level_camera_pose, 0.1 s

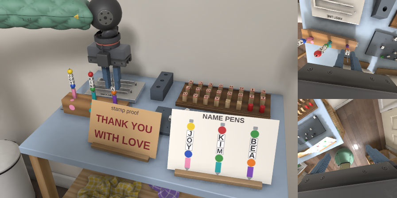R 356 225 443, 0 100 0, 85 0 -52, 110. L -119 432 762, 0 100 0, 95 0 -32, 19. Camera 553, -2 54 84, 100 3 0
R589556361500600500585500448110 L470608441500600500595500468019

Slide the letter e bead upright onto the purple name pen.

L471601441500600500594500467019
